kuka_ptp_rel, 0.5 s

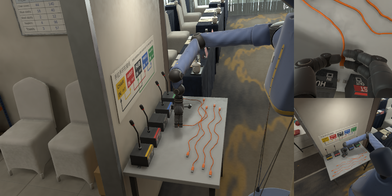R joints 81 31 -101 104 -73 -13 67, 709 -80 62, 5 5 -100, -8 100 5, 4, tips 0 -16 159, 15 9 161, -15 13 160. Torso joints 828. Base. Camera 531 1491 1085, 21 -87 -45, -98 -18 -10

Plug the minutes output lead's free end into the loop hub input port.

PTP_REL {A1 -2.34, A2 0.49, A3 0.55, A4 -6.78, A5 1.99, A6 0.06, A7 1.74}
GRIP(0.0)
